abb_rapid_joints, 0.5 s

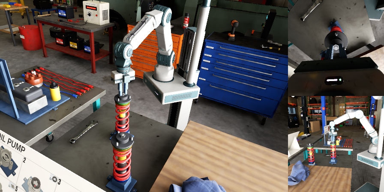R joints -47 29 -12 87 7 64 113, 488 343 321, 0 1 -100, -99 -17 0, 18. Torso joints 517. Base. Camera 773 1217 868, -36 -77 -52, -92 38 7
MoveAbsJ [-47.1,29.2,-12.3,87.0,7.1,64.4,113.5], vmax, fine, tool0;
g_MoveTo 18.1;
Set_torso [516.7];
Set_base [0.0,0.0,0.0];

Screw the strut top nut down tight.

MoveAbsJ [-54.5,30.6,-23.2,86.7,13.1,65.3,160.3], vmax, fine, tool0;
g_MoveTo 30.2;
